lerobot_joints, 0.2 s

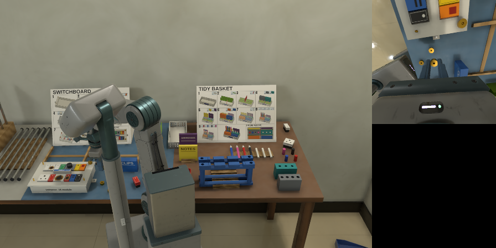R joints -23 0 10 124 0 55 -36, 356 192 101, 1 1 -100, 93 -37 0, 18. Torso joints 319. Base. Camera -884 161 1064, 81 -24 -54, -30 -95 -2
{"j1.pos": -22.7, "j2.pos": 0.3, "j3.pos": 10.2, "j4.pos": 123.8, "j5.pos": 0.1, "j6.pos": 55.3, "j7.pos": -35.6, "grip.pos": 16, "t1.pos": 319.0, "forward.pos": 0.0, "left.pos": 0.0, "turn_left.pos": 0.0}

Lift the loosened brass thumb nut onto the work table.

{"j1.pos": -21.4, "j2.pos": 0.2, "j3.pos": 9.2, "j4.pos": 132.3, "j5.pos": -0.1, "j6.pos": 47.4, "j7.pos": -13.4, "grip.pos": 0, "t1.pos": 318.9, "forward.pos": 0.0, "left.pos": 0.0, "turn_left.pos": 0.0}
